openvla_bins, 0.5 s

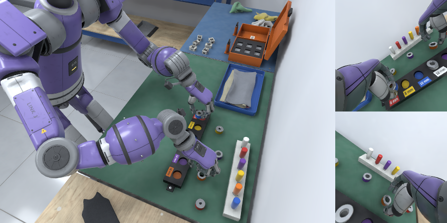R 110 186 759, 0 68 73, 92 28 -26, 42, tips 15 18 124, 24 75 126, 6 75 125, -10 41 66. L 122 6 905, 0 69 73, -92 -28 27, 23, tips 15 -29 124, 24 -66 125, 6 -68 125, -10 -43 55. Base. Camera 731, 0 -68 -73

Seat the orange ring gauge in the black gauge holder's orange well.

130 140 135 128 128 128 110 128 128 128 128 128 128 128 128 128 128 128 128 119 150 111 128 128 128 21 128 128 128 128 128 128 128 128 128 128 128 128 128 128 128
